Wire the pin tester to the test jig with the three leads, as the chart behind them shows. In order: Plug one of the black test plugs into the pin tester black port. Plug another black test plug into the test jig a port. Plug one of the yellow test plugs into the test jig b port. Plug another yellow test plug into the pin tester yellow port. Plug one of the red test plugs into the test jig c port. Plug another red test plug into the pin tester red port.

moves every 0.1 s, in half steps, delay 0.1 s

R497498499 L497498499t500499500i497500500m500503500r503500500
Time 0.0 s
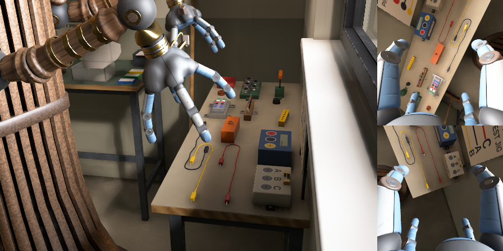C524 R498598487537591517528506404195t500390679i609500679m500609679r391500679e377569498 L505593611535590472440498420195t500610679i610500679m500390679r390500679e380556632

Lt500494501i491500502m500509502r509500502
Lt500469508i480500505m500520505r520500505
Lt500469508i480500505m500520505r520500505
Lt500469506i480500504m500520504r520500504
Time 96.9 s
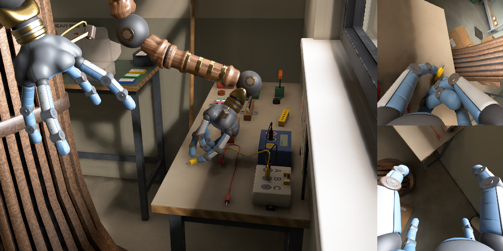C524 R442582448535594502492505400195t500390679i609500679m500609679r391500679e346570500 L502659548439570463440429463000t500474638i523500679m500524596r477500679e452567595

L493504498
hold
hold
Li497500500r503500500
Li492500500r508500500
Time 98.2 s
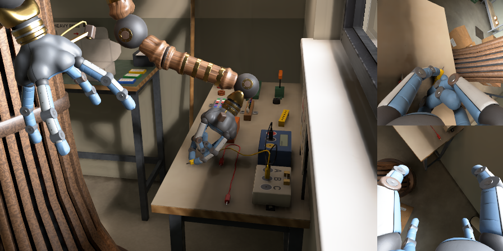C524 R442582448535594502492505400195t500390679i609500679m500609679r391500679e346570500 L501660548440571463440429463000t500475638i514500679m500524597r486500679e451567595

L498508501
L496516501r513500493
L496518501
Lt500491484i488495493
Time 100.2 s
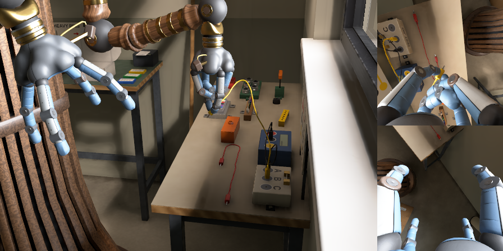C524 R442582448535594502492505400195t500390679i609500679m500609679r391500679e346570500 L517615546503600492406500467000t500474638i514503679m500524597r487503679e425571599

L563490492513510456500
L565494491512510454500
L566500491514510453500
L571510491514508453500
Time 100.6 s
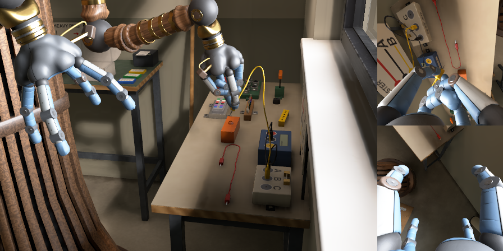C524 R442582448535594502492505400195t500390679i609500679m500609679r391500679e346570500 L532612544534594501409533476000t500474638i514503679m500524597r487503679e423571599

L573526491514508453500
L567552492514510453500
L553576495513510462500
L533590498507506477500
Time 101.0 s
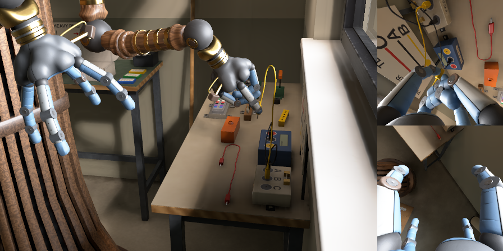C524 R442582448535594502492505400195t500390679i609500679m500609679r391500679e346570500 L549618543563577509424564487000t500474638i514503679m500524597r487503679e421571599

L517586501501504489500
L507570502
L501548504
L499524503
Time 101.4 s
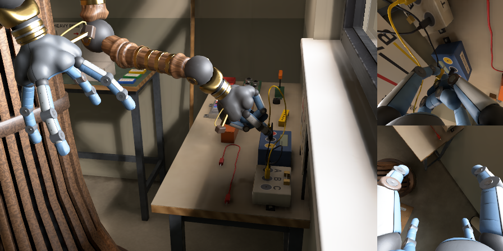C524 R442582448535594502492505400195t500390679i609500679m500609679r391500679e346570500 L555635542571570509431572492000t500474638i514503679m500524597r487503679e423571599

L499508503
L499502503
hold
hold
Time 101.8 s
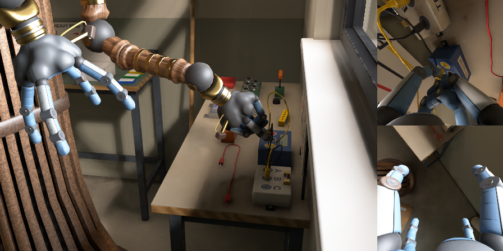C524 R442582448535594502492505400195t500390679i609500679m500609679r391500679e346570500 L555639542571570509431572492000t500474638i514503679m500524597r487503679e423571599

hold
hold
hold
L503500501504498501500
L504502501509498501500
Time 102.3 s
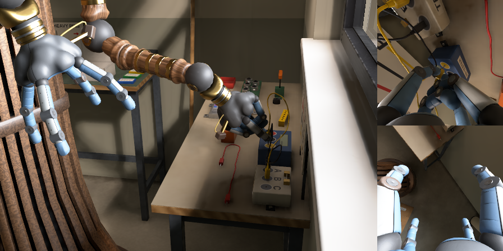C524 R442582448535594502492505400195t500390679i609500679m500609679r391500679e346570500 L555639543571570509431572492000t500474638i514503679m500524597r487503679e423571599

L505504503507500502500
L506504504
L504502505
L501502504
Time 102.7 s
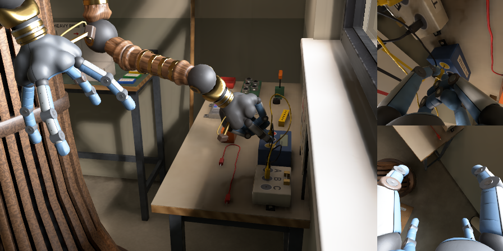C524 R442582448535594502492505400195t500390679i609500679m500609679r391500679e346570500 L556640543570570513430571495000t500474638i514503679m500524596r487503679e426571597

L499504503
L496504501
hold
hold
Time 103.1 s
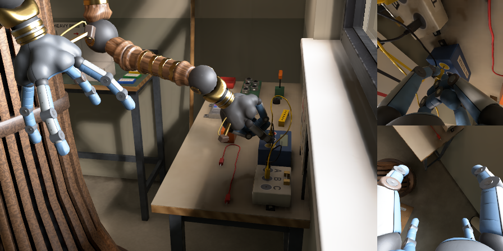C524 R442582448535594502492505400195t500390679i609500679m500609679r391500679e346570500 L557641543570570512430571494000t500474638i514502679m500524597r487503679e426570597

L498500501
hold
hold
L498502501
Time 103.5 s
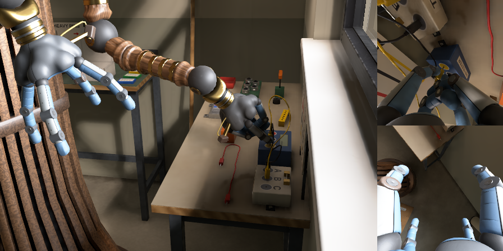C524 R442582448535594502492505400195t500390679i609500679m500609679r391500679e346570500 L556641543570570512430571494000t500474638i514502679m500524597r487502679e426570597

L499506503
L501508502
L501508502
L500506500
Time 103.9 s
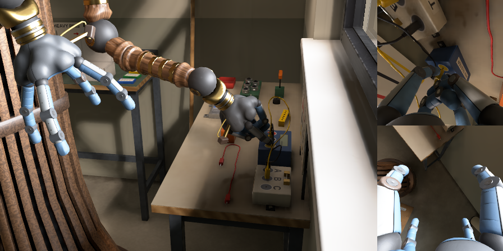C524 R442582448535594502492505400195t500390679i609500679m500609679r391500679e346570500 L557642543570570512430571494000t500474638i514501679m500524596r487502679e426570597

L498504501
hold
hold
hold
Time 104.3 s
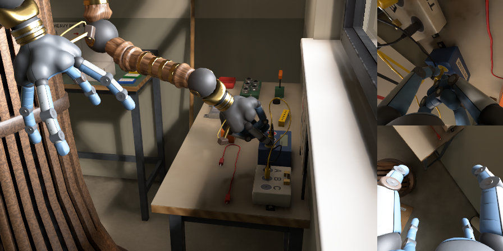C524 R442582448535594502492505400195t500390679i609500679m500609679r391500679e346570500 L556642543570570513430571494000t500474638i514501679m500524597r487501679e426570597

hold
Li508500501r492500501
hold
Lr492500501
